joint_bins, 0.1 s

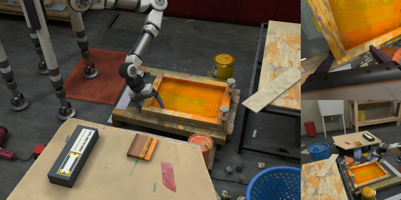R joints -35 76 129 127 -27 -76 -19, 583 -159 139, 43 -3 -90, 90 -5 43, 110. Torso joints 114. Base. Camera 958 -1358 1359, -22 70 -68, 97 25 -5

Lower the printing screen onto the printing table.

127 128 129 131 129 126 127 255 128 128 128 128
